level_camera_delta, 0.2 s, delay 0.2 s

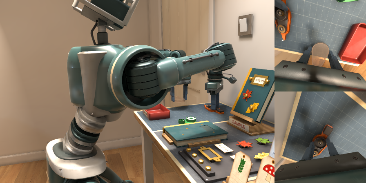R 361 306 1059, 1 100 0, -57 1 -82, 40. L 196 270 1105, 0 100 0, -97 0 -24, 54. Base. Camera 331, -1 20 98, 100 5 0

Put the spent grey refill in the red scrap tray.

R500471494500500500497 L500500500500500500491
